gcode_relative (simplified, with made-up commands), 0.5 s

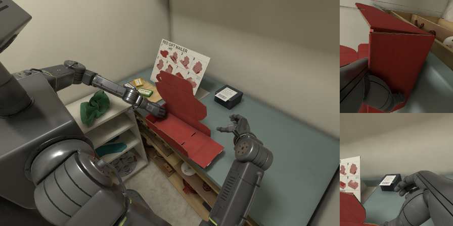R 545 -235 1007, 10 82 -56, 99 -6 9, 62, tips 13 2 105, 18 77 105, 4 77 105, -11 77 102, -23 78 91. L 525 145 808, 66 3 -75, -4 100 0, 4, tips 12 -32 103, 18 -48 104, 2 -48 105, -11 -47 102, -23 -47 91. Base. Camera 124 -425 1488, 45 55 -70, 74 -67 -6

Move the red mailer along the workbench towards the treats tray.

T1 G91 G1 X6.9 Y60.6 Z-72.6 A-13.8 B0.6 C-2.7 S62.0
T2 G91 G1 X-4.9 Y1.0 Z47.8 A-0.1 B3.8 C3.0 S10.3
T2 M100 (thumb) -0.7 25.1 10.1
T2 M100 (index) -0.7 -13.8 4.8
T2 M100 (middle) -0.7 -11.1 3.2
T2 M100 (ring) -1.0 -6.0 1.5
T2 M100 (little) -0.9 -3.3 0.2
